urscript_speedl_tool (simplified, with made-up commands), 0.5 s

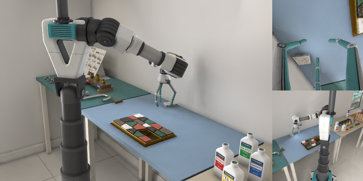R 182 690 1825, -1 100 0, -96 0 28, 92, tips 0 -52 200, 46 26 199, -46 26 200. Base. Camera 752, 0 31 95, 100 0 0

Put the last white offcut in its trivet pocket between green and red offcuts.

speedl(in_tool([-0.182, 0.008, 0.026, -0.01, 0.00, 0.46]), a=5)
rq_move(120)
set_thumb([0.000, 0.000, 0.000])
set_index([0.000, 0.000, 0.000])
set_middle([0.000, 0.000, 0.000])
set_base([0.000, 0.000, 0.000])
